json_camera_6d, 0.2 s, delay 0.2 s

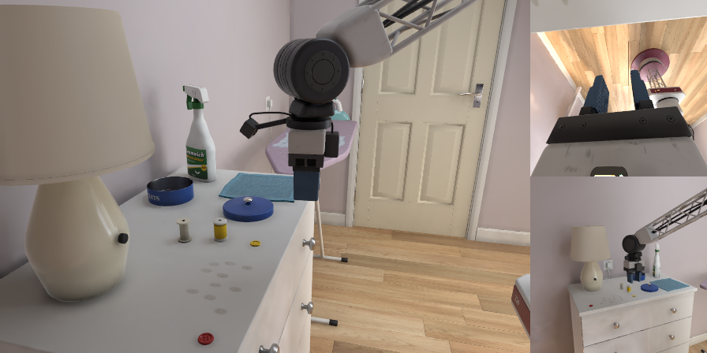R 69 19 652, 1 95 32, 17 -31 93, 37. Camera 376, -1 -95 -32
{"arm": {"position": [0.069, 0.019, 0.652], "rotation": [-0.986, -0.044, 0.162, 0.167, -0.314, 0.935], "gripper": 0.037}}

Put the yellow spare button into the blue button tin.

{"arm": {"position": [0.014, 0.060, 0.725], "rotation": [-0.992, -0.029, 0.126, 0.129, -0.313, 0.941], "gripper": 0.037}}
